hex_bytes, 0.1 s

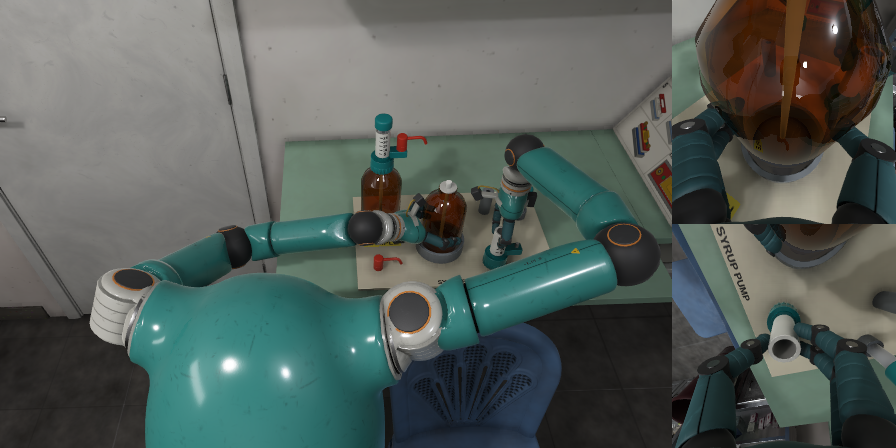R 336 914 810, 0 100 0, 17 0 99, 23, tips 0 -22 145, 12 18 147, -12 18 146. L 213 939 864, 77 47 43, 49 0 -87, 87, tips 0 54 145, 12 -50 146, -12 -51 146. Base. Camera 1880, -2 73 68, 100 3 0

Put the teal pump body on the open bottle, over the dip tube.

7FF7FF7C6800800800F158008008008007F27FE8008008008008008008008008006D8800800800800800800800800800800800800
